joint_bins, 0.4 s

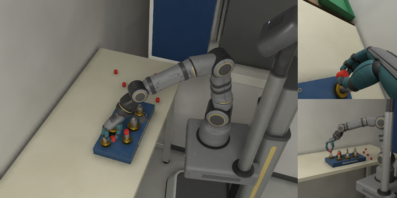R joints 11 2 35 106 5 35 -11, 464 205 124, 0 0 -100, 86 51 0, 11, tips 13 28 104, 20 52 105, 5 51 105. Torso joints 415. Base. Camera 254 1010 1118, 7 -72 -69, -99 -12 2

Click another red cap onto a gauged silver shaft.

144 145 135 114 113 128 136 0 128 129 128 128 128 128 128 127 127 128 128 128 128
